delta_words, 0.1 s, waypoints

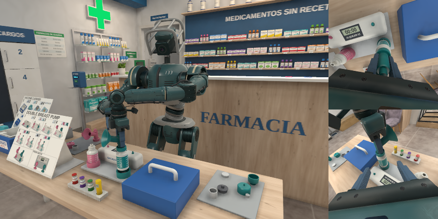R -244 307 948, 21 51 -84, -97 0 -24, 75. L -200 344 824, -1 100 1, 54 1 -84, 27. Base. Camera 522, 0 23 97, 100 2 0

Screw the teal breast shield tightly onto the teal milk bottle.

R right 0 tipaway 0 L up 18 away 2 tipaway 4 ccw 46 tipright 1 close 27 B500500500
